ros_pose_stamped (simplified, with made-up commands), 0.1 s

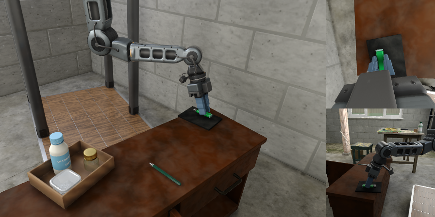R 627 313 33, 35 13 -93, 34 -94 0, 20. Camera 1263 -293 528, -73 47 -50, 51 86 5
pose: {position: {x: 0.6271, y: 0.3132, z: 0.0327}, orientation: {x: -0.967, y: -0.168, z: -0.188, w: 0.032}}
gripper: {position: 0.0198}

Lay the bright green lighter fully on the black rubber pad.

pose: {position: {x: 0.6284, y: 0.3148, z: 0.0274}, orientation: {x: -0.968, y: -0.165, z: -0.187, w: 0.031}}
gripper: {position: 0.0159}
